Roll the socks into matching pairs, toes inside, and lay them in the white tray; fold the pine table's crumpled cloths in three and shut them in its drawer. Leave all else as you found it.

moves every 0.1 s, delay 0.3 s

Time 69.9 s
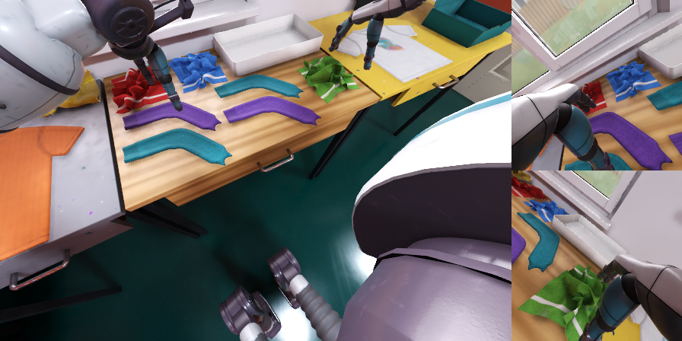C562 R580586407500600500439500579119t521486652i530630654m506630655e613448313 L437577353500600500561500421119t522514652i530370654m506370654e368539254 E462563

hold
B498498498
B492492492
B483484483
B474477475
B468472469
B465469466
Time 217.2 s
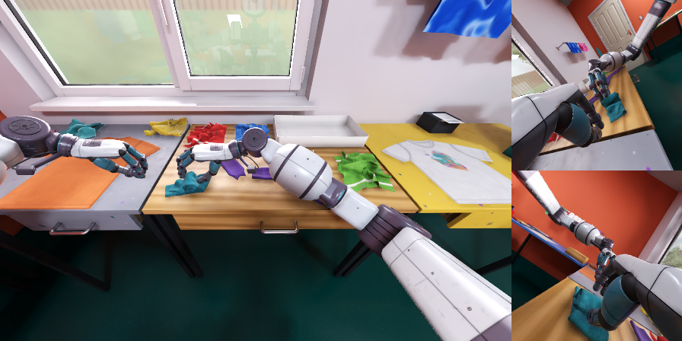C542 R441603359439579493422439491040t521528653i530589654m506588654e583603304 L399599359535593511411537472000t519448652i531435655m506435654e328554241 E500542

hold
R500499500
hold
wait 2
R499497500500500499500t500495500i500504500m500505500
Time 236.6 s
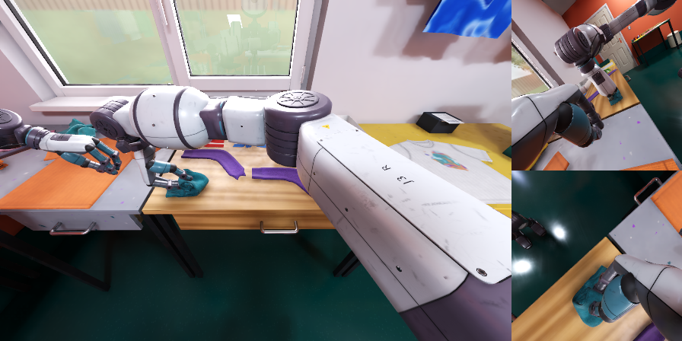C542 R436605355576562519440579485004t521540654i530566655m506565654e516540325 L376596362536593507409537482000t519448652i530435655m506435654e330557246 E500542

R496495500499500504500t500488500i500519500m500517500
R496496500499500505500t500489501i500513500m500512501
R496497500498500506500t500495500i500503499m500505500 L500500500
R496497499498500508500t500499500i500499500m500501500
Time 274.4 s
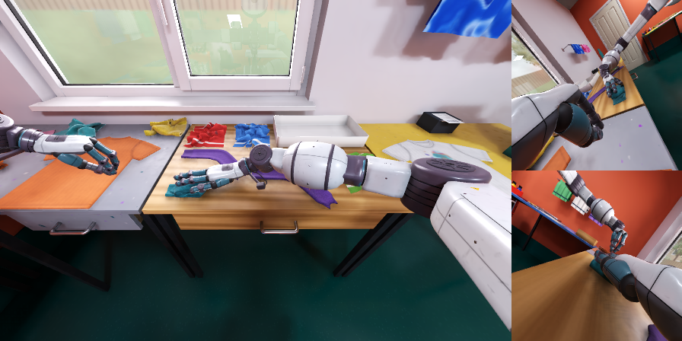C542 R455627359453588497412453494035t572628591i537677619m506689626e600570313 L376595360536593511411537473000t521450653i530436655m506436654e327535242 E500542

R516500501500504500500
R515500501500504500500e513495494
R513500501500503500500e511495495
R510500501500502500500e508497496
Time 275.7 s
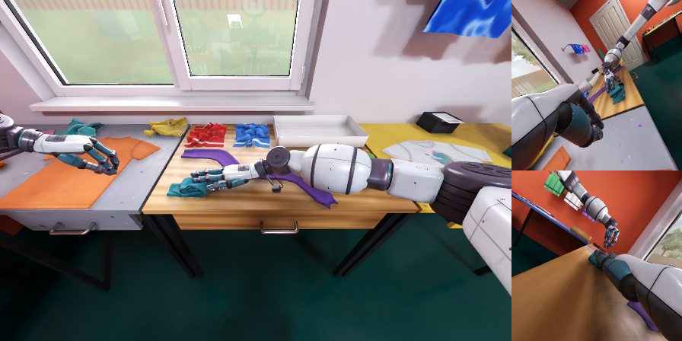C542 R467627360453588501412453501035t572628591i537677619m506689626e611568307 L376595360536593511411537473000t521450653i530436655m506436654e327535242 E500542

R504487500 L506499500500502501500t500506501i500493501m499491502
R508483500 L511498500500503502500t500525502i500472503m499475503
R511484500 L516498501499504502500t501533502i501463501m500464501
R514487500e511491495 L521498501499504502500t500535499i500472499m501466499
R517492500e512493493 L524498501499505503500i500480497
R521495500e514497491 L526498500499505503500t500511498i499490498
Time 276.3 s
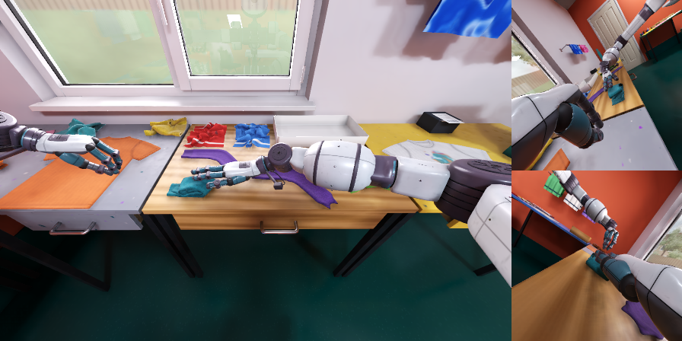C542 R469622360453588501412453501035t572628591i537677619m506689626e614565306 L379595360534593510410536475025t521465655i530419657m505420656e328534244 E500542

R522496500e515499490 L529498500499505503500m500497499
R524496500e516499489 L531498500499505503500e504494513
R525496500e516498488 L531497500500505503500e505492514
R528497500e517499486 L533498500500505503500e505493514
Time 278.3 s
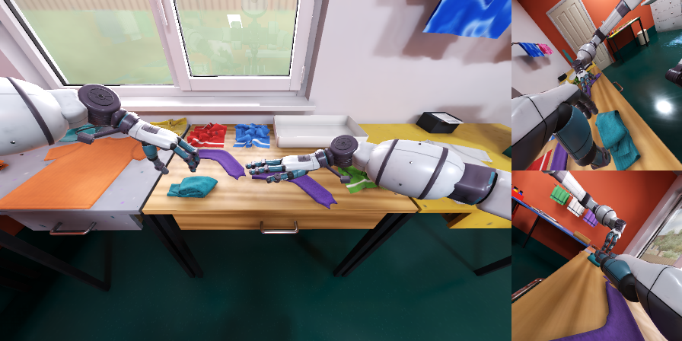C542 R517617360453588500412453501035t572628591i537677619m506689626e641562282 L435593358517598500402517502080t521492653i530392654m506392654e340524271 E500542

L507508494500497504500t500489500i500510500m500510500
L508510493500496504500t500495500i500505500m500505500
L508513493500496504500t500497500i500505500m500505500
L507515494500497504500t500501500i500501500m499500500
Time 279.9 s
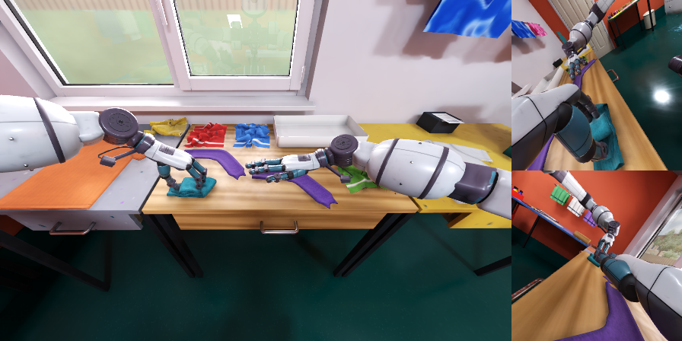C542 R517616360453588500412453501035t572628591i537677619m506689626e641562282 L439608354506600501400506492056t521480653i530404654m506404654e341524272 E500542

L500500500
Li501499501
L500499500
Lm500500501
L500499500i500499500
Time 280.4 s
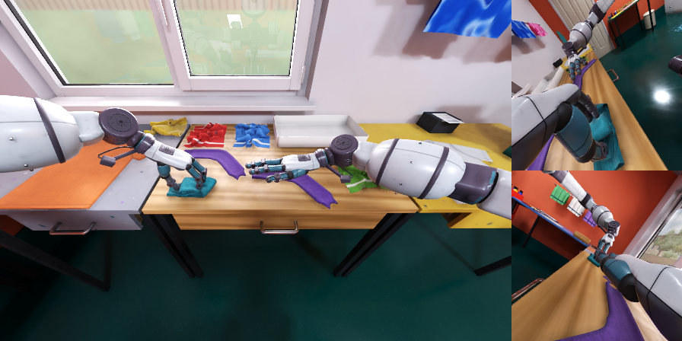C542 R517616359453588500412453501035t572628591i537677619m506689626e641562282 L439608354506600501400506492056t521480653i530404654m506404654e341524272 E500542

hold
hold
hold
hold
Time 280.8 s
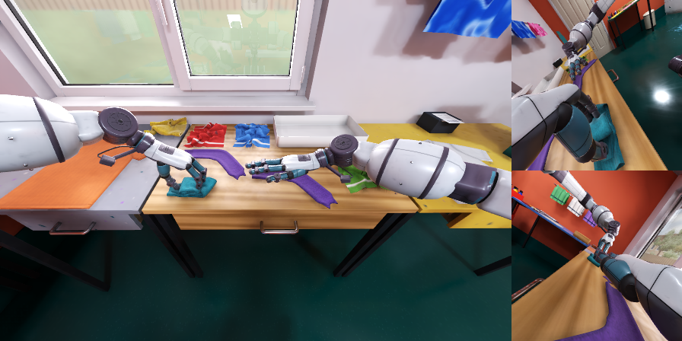C542 R517616359453588500412453501035t572628591i537677619m506689626e641562282 L439607354505600501400505493057t521480653i530403655m506404655e341524272 E500542

Lt501494500i500503501m500504501
Li501503501m499503501
Li501503501m499503501
Li500503500m500504500
Li500504500
Li500504500m500504500
Li500504500m500504500
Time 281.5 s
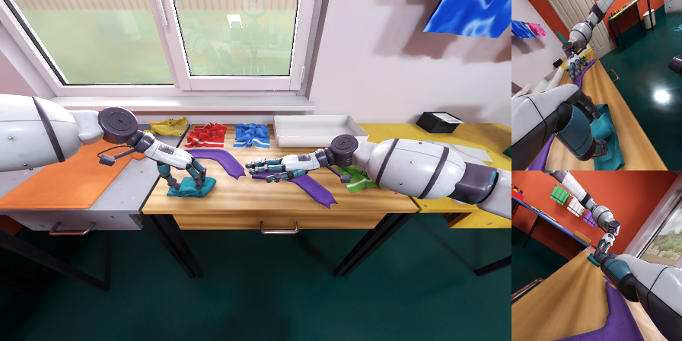C542 R517616360453588500412453501035t572628591i537677619m506689626e641562282 L439607354505600501400506493048t522475653i531406656m505406656e341524272 E500542

Li500504500m500504500
Li500504500m500505500
Li500504500m500505500
Li500505499m500505499
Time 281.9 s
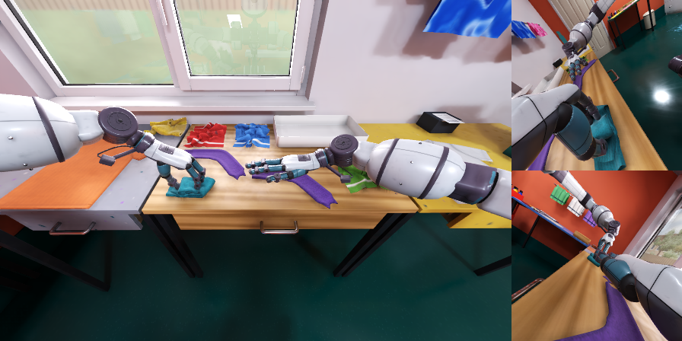C542 R517616360453588500412453501035t572628591i537677619m506689626e641562282 L439607354505600501400506493043t522474653i530410656m505411656e341524272 E500542

Li500505500m500505499
Li500505500m500505499
Li500504500m500505499
Li500506499m500505499
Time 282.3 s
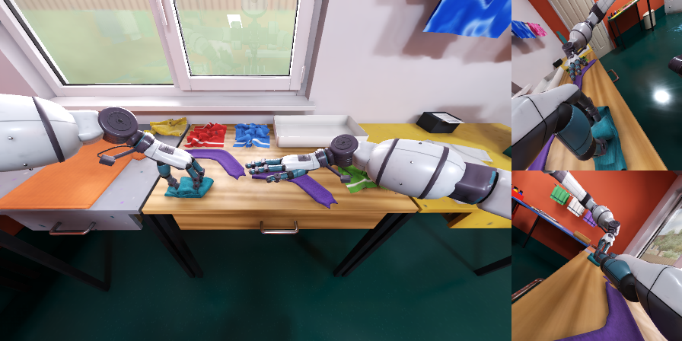C542 R517616360453588500412453501035t572628591i537677619m506689626e641562282 L439607354505600501400506493038t522474653i530415655m505416656e341524272 E500542

Li500506499
hold
hold
hold
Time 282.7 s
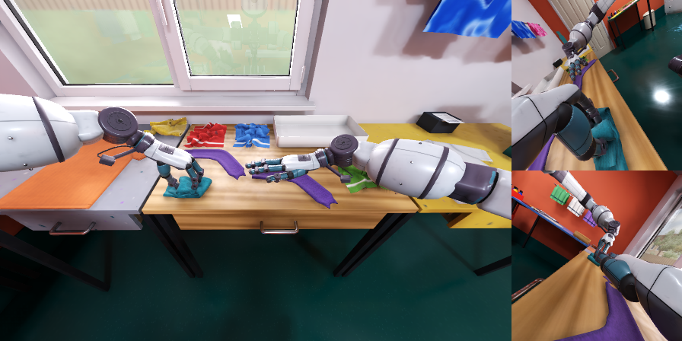C542 R517616360453588500412453501035t572628591i537677619m506689626e641562282 L439607354505600501400505493032t523474653i530421655m505422655e341524272 E500542

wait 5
L500498500500500499500
L499495500500500498500
L499493500500500496500
L500492500500500495500
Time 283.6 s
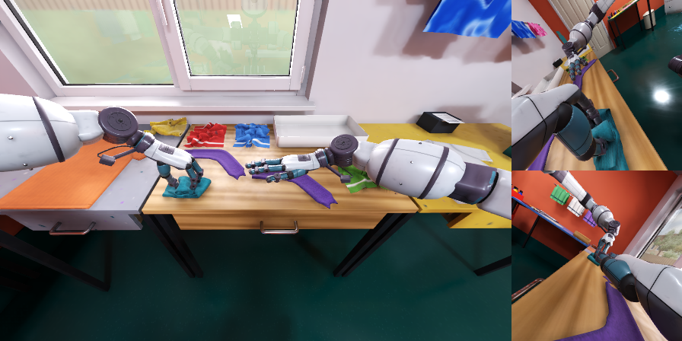C542 R517616359453588500412453501035t572628591i537677619m506689626e641562282 L439607354506600501400506493030t523474653i530424655m506423654e341524272 E500542

L503493500501501493500
L506494500501501492500
L508497500500501492500e499506499
L509498500500502492500e500506501
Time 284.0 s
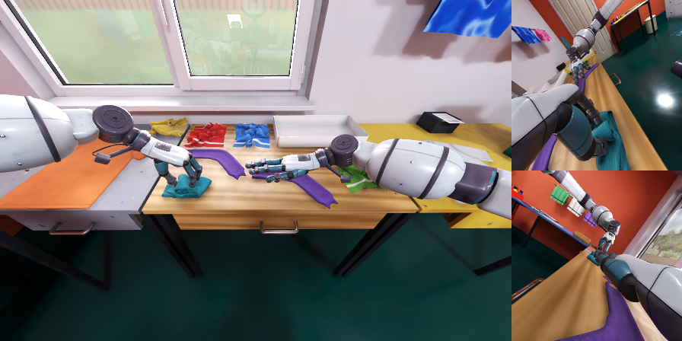C542 R517616359453588500412453501035t572628591i537677619m506689626e641562282 L439604354511599501401511493030t523474653i530424655m505423654e340525270 E500542

L509499499501502494500e500506501
L507500499500501496500e500505501
hold
hold
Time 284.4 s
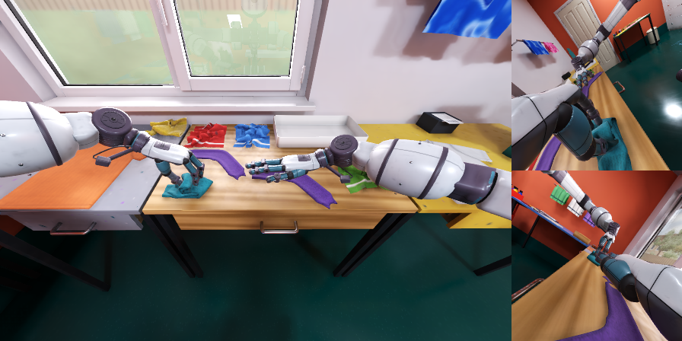C542 R517616359453588500412453501035t572628591i537677619m506689626e641562282 L444603353523597501403523496030t523474653i530424655m505423654e339528270 E500542

hold
R500500500 L500500500
L500501500500500501500
L500503500500500503500
L501504500500500504500
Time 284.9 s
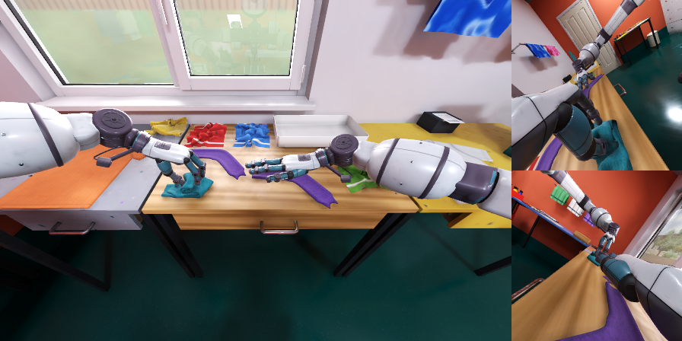C542 R517616359453588500412453501035t572628591i537677619m506689626e641561282 L445602353525597501403525496030t523474653i530424655m505423654e339529270 E500542

L501505500500500505500
L500505500500500505500
hold
hold
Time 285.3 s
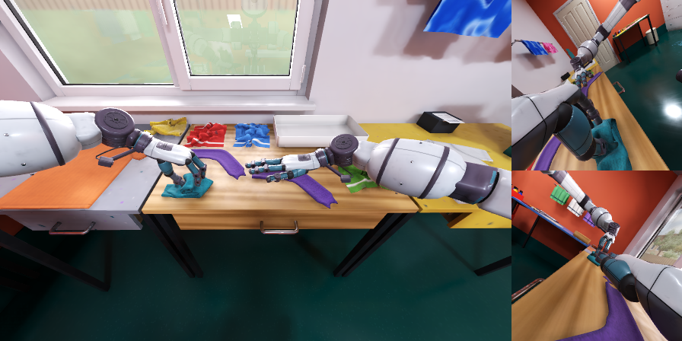C542 R517616359453588500412453501035t572628591i537677619m506689626e641561282 L445604353520598501402520496030t523474653i530424655m505423654e340527271 E500542

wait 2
Lt499494500
Lt499491500
Lt499488500
Lt500498500i500503500m500502500
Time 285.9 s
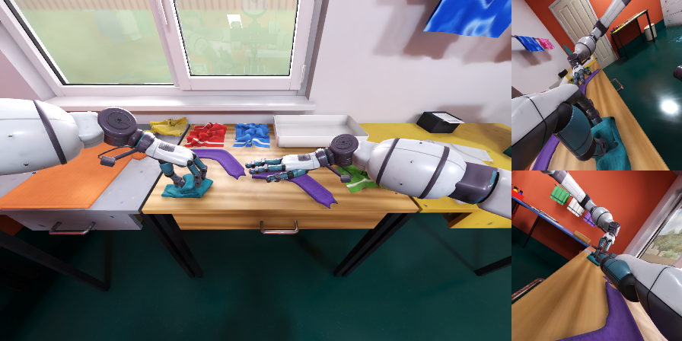C542 R517616359453588500412453501035t572628591i537677619m506689626e641561282 L444604353517598501402517496030t522474653i530424655m505423654e340527272 E500542

Lt500498499i499505499m500503499
Lt500499499i499506499m500504499
hold
Lm500502500
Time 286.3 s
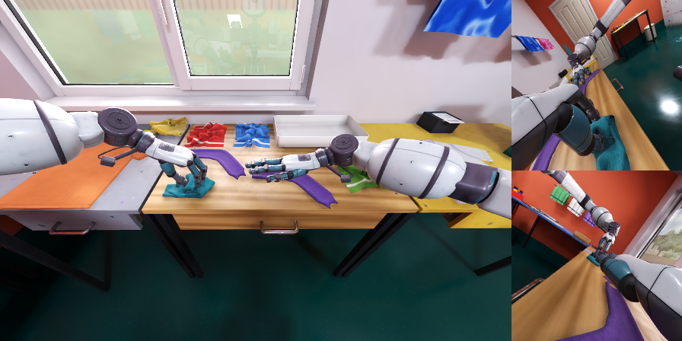C542 R517616359453588500412453501035t572628591i537677619m506689626e641561282 L444604353517598501402517496020t521464653i530425655m506424654e340527272 E500542

hold
Lt500499500
hold
Lt500498500i500501500m500501500
hold
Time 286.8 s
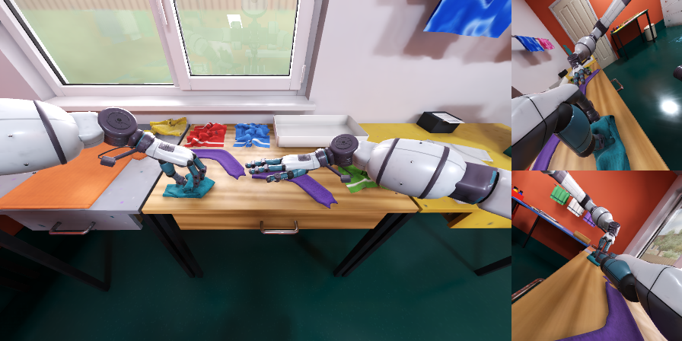C542 R517616359453588500412453501035t572628591i537677619m506689626e641561282 L444604353517598501402517496013t522463652i529431654m506429654e340527272 E500542

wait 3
Lt500501500
hold
hold
L501498500500500498500
L501495500500501496500
L501493500500502493500m500500501
L501493500501502491500
L503496500500502488500
L505499500500503487500
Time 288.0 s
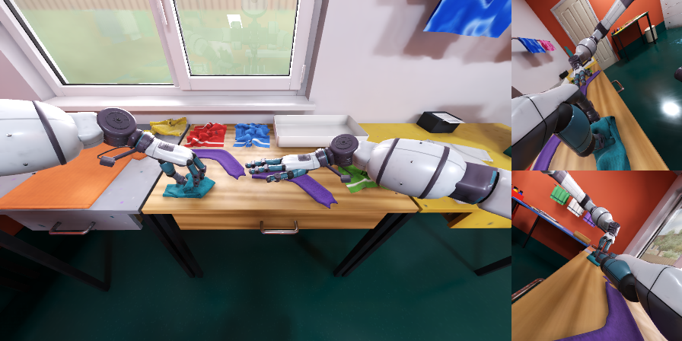C542 R517616359453588500412453501035t572628591i537677619m506689626e641561282 L445603353521598501402521497013t521464653i529431654m506429654e339528271 E500542

L506502500500504486500e499525499
L506503501500504486500e499531498
L505504501500503485500e500533498
L505504500500503485500e501530499
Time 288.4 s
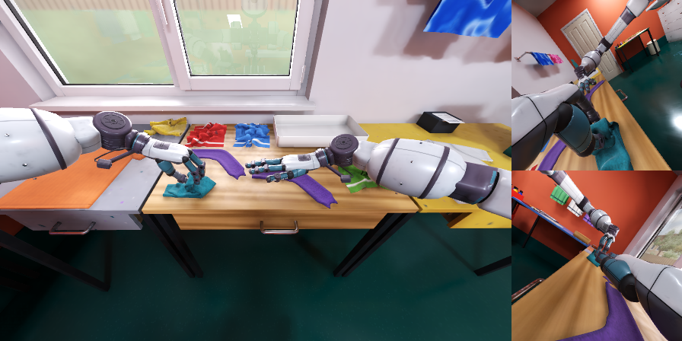C542 R517616359453588500412453501035t572628591i537677619m506689626e641561282 L447601353537593500407537501013t521464653i529431654m506429655e338536269 E500542

L503504500500503485500e503529501
L502505500499504486500e504530501
L502507500499504487500e506535501
L502508500499503489500e507539499
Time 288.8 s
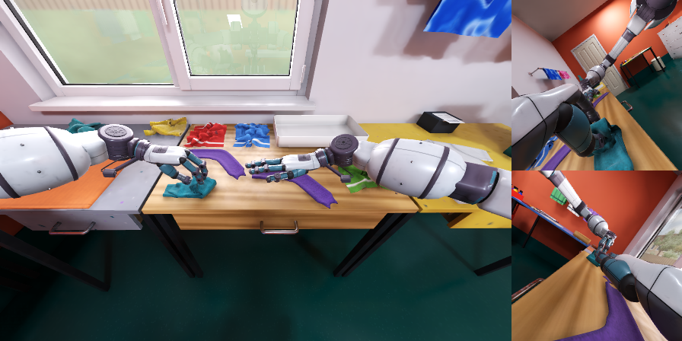C542 R517616359453588500412453501035t572628591i537677619m506689626e641561282 L450602353556583497417556505013t521464653i529431654m506429655e339548269 E500542

L501507501499503491500e507534499
L500506500499502493500e506526499
Lt500501501e503514499
hold
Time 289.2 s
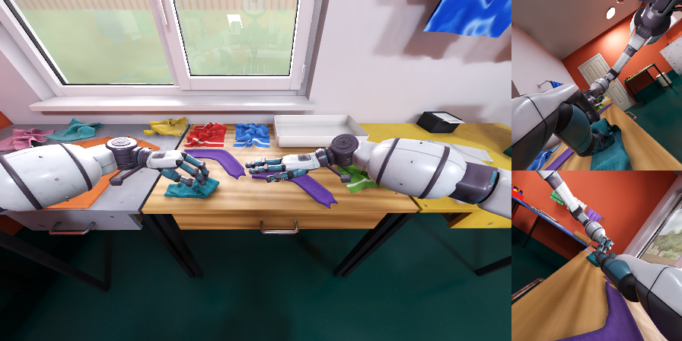C542 R517616359453588501412453501035t572628591i537677619m506689626e641561282 L451604353569572493429570508013t522463652i529431654m506429655e341563269 E500542

hold
Lt500501501m500501500
L500502500
L498501500500500503500t500505500i501494501m500495500
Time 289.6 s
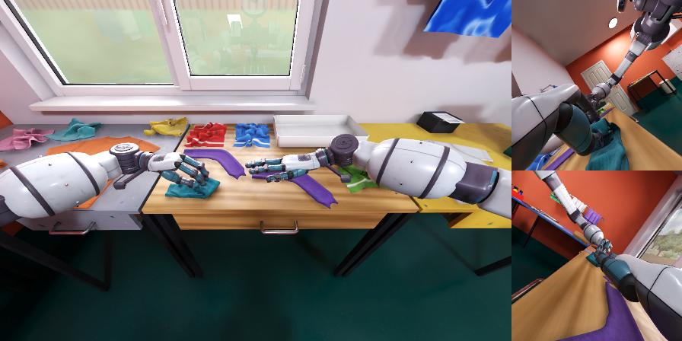C542 R517616359453588500412453501035t572628591i537677619m506689626e641561282 L451604353573568492432573508011t522462653i529431654m506429655e342566268 E500542

L495500501500499507500t500512500i501484501m500485500e498497498
L494499501501499509500t500516500i500478500m500484499e497496497
L495500500501499509500t500514501i500482500m500483500e497495497
L495499500501499510500t500512501e498496498
L494499500501499511500t499511501e498497497
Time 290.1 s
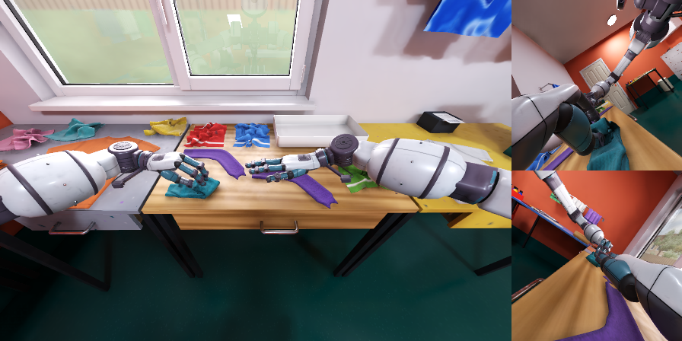C542 R517616359453588500412453501035t572628591i537677619m506689626e641561282 L450604353568573492428569508026t522467653i530421655m505420655e341565267 E500542

L494500500501499511500t499511500
L494500500501499512500t499510500
L495500500501499512500t500509500
L495499500501499512500
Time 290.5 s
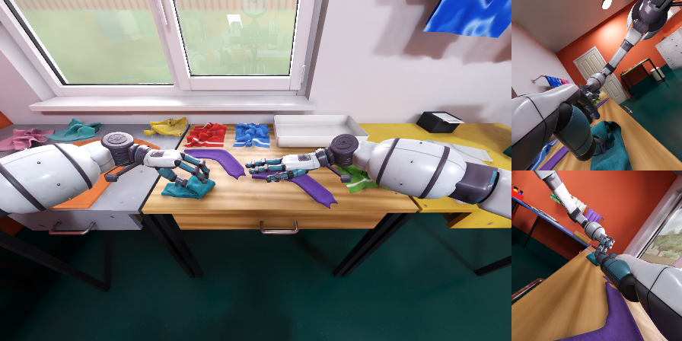C542 R517616359453588500412453501035t572628591i537677619m506689626e641561282 L447604353557582495418557508047t521475653i530407655m505407655e340563266 E500542

L495499500500499512500t500505501
L496499500500499512500t500503501
L496498500501500512500t500501501
L496497500501500511500t500499500
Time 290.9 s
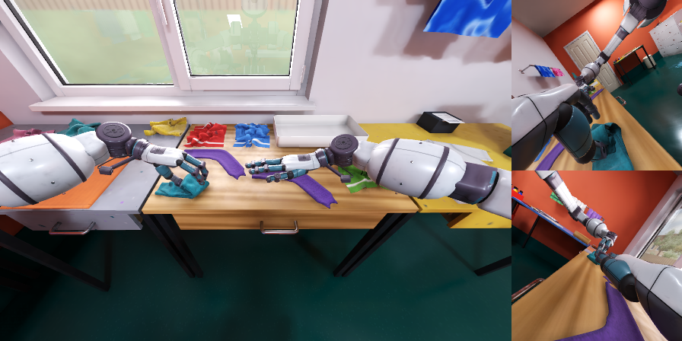C542 R517616359453588500412453501035t572628591i537677619m506689626e641561282 L444604354542591497410542507054t521482653i530407655m505407655e339558267 E500542

L495497500500499509500t500496500
L494496500500499507500t500495500
L493492500500499504500t500495500
L492487499500499502500e497490497
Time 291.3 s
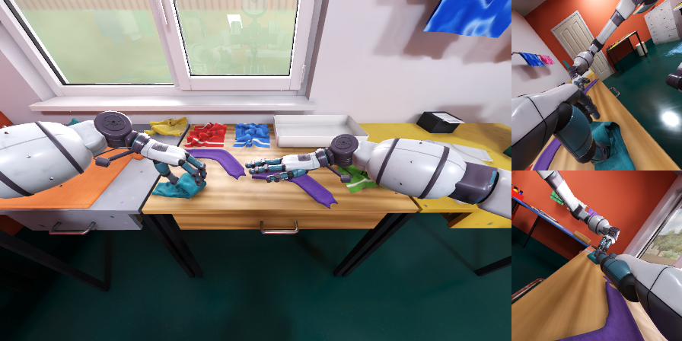C542 R517616359453588500412453501035t572628591i537677619m506689626e641561282 L442604353526596498404526507055t521483654i530407655m505407655e339555268 E500542

L491485499500499501500
L489485500500499500500
L485488500500498499500
L480490500500497499500
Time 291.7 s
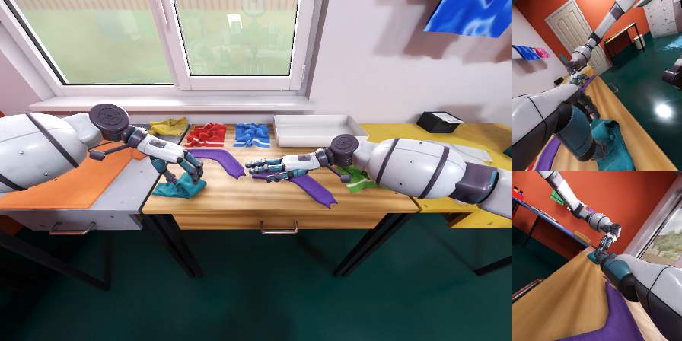C542 R517616359453588500412453501035t572628591i537677619m506689626e641561282 L439600353521598498402521506050t521478654i530407655m505407655e338551267 E500542

L475491500500497498500
L471492500500497497500
L466494501500496495500
L462495501500495494500e490495477
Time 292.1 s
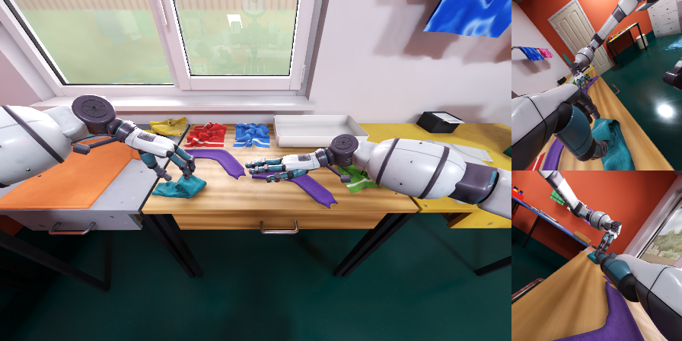C542 R517616359453588500412453501035t572628591i537677619m506689626e641561282 L432595354522598499402522502050t521478654i530407655m505407655e335549262 E500542

L457496501500495494500e490493476
L457497501500495494500
L472499501500497496500
L490500500
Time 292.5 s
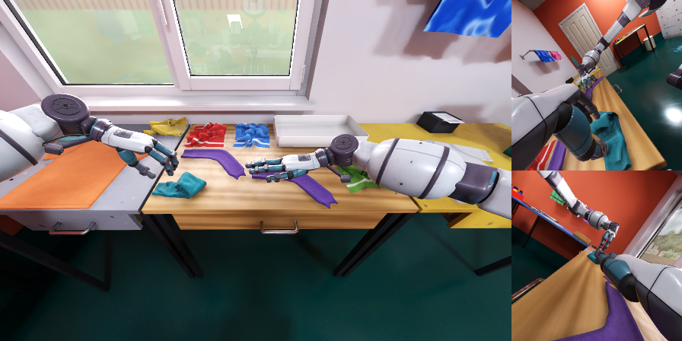C542 R517616359453588500412453501035t572628591i537677619m506689626e641561282 L417592354529596501404529496050t521477654i530407655m505407655e331548253 E500542

L500500500500500500500
hold
R498500500
R489499498
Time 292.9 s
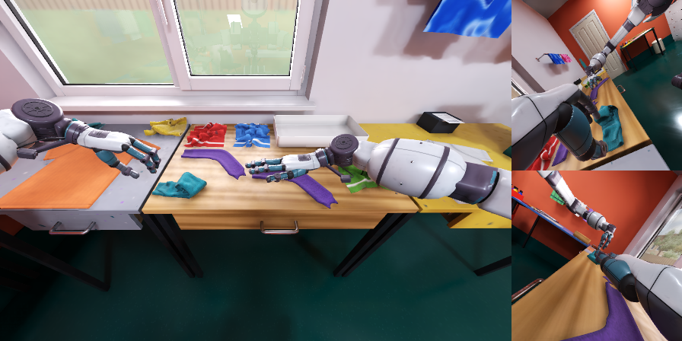C542 R517616359453588500412453501035t572628591i537677619m506689626e642561282 L408592355534594502406534493050t521477654i530407655m505407655e330547250 E500542

R479498497500501500500 L498500501
R466498496500502500500e489498514 L496500501500499500500
R457498495500503500500e484497519 L494500500
R450497493500503500500e480495523 L492500499500498500500
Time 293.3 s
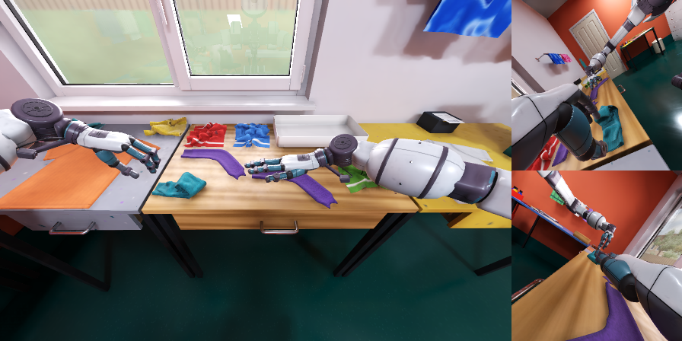C542 R515616359453588500412453501035t572628591i537677619m506689626e641562283 L408592355534594502406534493050t521477654i530407655m505407655e330547250 E500542

R449497494501503500500e478494524 L490499500
R450498495501502501500e476493525 L488499500500498500500
R452499496500502501500 L487499500
R456499497 L486500499500498500500
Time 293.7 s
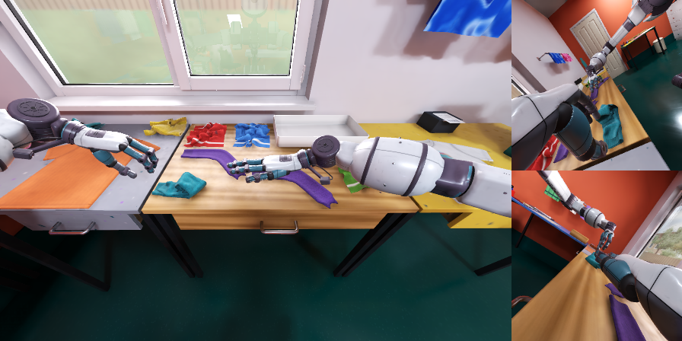C542 R496615357453588502412453505035t572628591i537677619m506689626e632559293 L405591355534594503406534491050t521477654i530407655m505407655e329547248 E500542

R460500497501501500500 L486500499500498500500
R464502499e475494520 L485500500500498500500
R467506499e475497518 L484500501500498500500
R470510501e476502515 L481500501500498499500
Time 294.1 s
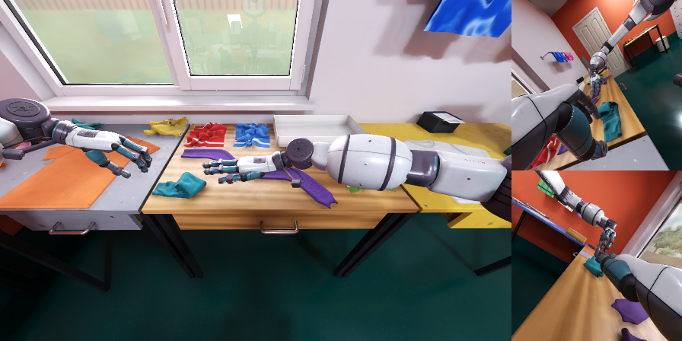C542 R476614356453588503412453507035t572628591i537677619m506689626e621557303 L400591355534594504407534489050t521477654i530407655m505407655e329546245 E500542

R473513502e477506513 L479500501500498499500
R476513501e479507511 L478501502501498499500
R478512501e481507510 L479501502501498499500
R480511501e483506508 L481500502500498499500
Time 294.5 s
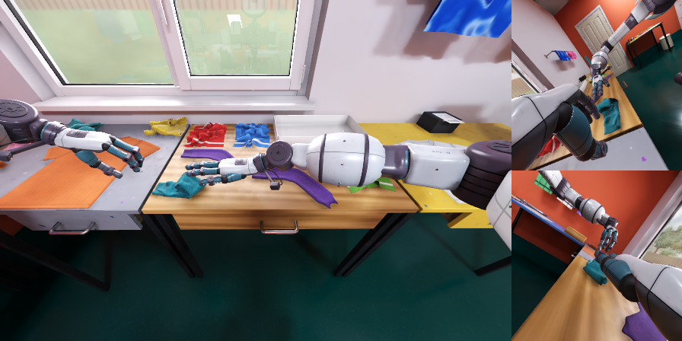C542 R463618356454588504412453507035t572628591i537677619m506689626e611557310 L392591355535594505407535486050t521477654i530407655m505407655e328546244 E500542

R482510501e483505508 L481501502500497499500
R482506502e484502507 L482501502500497499500
R482505501e484502507 L483502502500498500500
R481503501e484500507 L484501502500498500500
